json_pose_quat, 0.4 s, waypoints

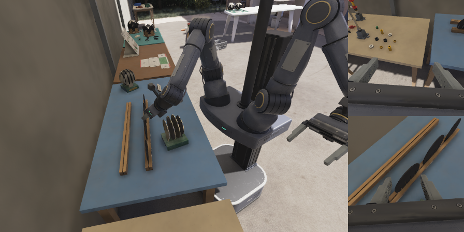R 526 -110 188, 31 -64 -70, -90 -43 0, 57. L 191 430 246, 88 -6 -47, -13 -98 -12, 110. Base. Camera 717 562 694, -35 -71 -61, -87 49 -7
{"right": {"position": [0.526, -0.110, 0.188], "rotation": [0.206, 0.780, -0.492, 0.328], "gripper": 0.057}, "left": {"position": [0.191, 0.430, 0.246], "rotation": [0.020, -0.854, 0.088, -0.513], "gripper": 0.110}, "base": [0.000, 0.000, 0.000]}

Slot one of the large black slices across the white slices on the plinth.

{"right": {"position": [0.531, -0.117, 0.181], "rotation": [0.268, 0.637, -0.678, 0.253], "gripper": 0.060}, "left": {"position": [0.191, 0.431, 0.246]}}
